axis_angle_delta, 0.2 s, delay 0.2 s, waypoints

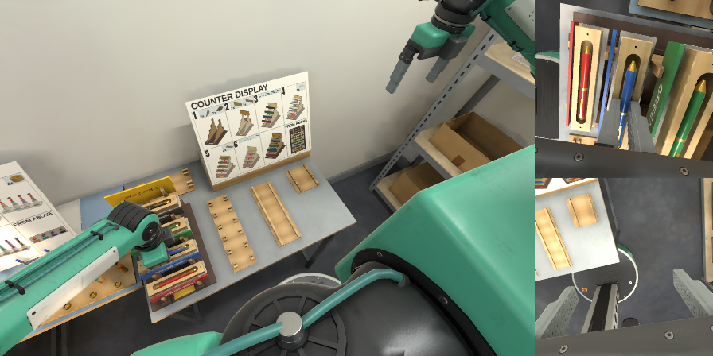R 437 -244 1255, 0 0 -100, 0 -100 0, 110. L 387 422 912, 0 0 -100, 100 5 0, 10. Base. Camera 120 272 1580, 49 -25 -83, -39 -92 5

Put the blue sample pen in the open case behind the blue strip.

right position: -0.1 0.0 0.0; rotation: 0.44 -0.90 -0.03 0.1
left position: 0.0 -0.1 0.0; rotation: -0.74 0.12 0.66 0.6; gripper: 1.4
base: 0.0 0.0 0.0
